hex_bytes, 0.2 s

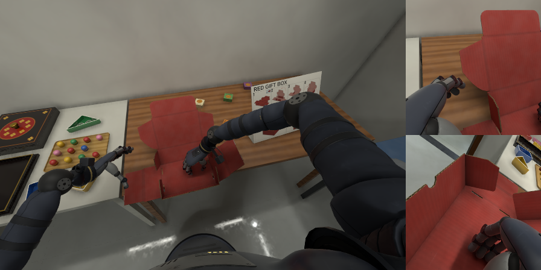R -30 688 333, 8 99 -9, -97 5 -26, 39, tips 15 19 124, 21 74 125, 4 73 124, -12 75 122, -28 77 109. L -279 560 286, 64 77 8, 19 -6 -98, 96, tips 15 35 108, 21 -128 109, 4 -126 111, -13 -128 107, -29 -120 89. Base. Head -9 52. Camera 1486, 0 78 62, 100 0 0

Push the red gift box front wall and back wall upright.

8008008008008008007BF8008008008008008008008008008008008008008008008008008008008008000007E58017F48008008008007DA7ED8007F07F1800800800800800800800800
